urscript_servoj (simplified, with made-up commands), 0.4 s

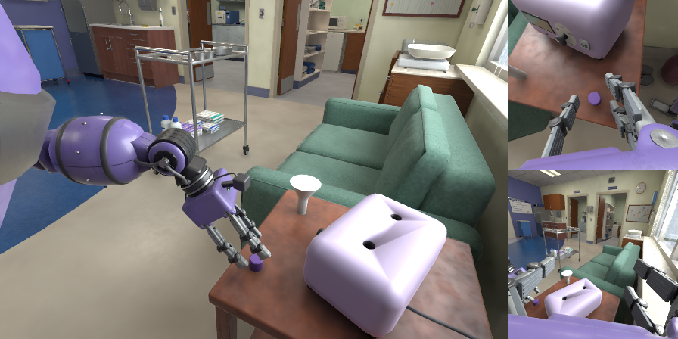R joints 25 51 43 132 -79 53 -13, 534 -253 422, 71 70 -7, 69 -71 -15, 128. L joints 27 68 -11 134 -122 57 -1, 472 162 73, 36 -46 -81, -78 -62 1, 57. Torso joints 289. Camera 164 -116 486, 64 58 -49, 68 -73 3
right: servoj([0.4386, 0.8972, 0.7468, 2.2965, -1.3823, 0.9284, -0.2299])
right: rq_move(0)
left: servoj([0.4717, 1.1783, -0.1946, 2.3301, -2.1225, 1.0013, -0.0129])
left: rq_move(142)
set_torso([0.289])

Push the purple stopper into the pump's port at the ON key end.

left: servoj([0.5094, 1.1079, -0.2749, 2.2674, -2.1975, 0.9918, -0.0375])
left: rq_move(222)
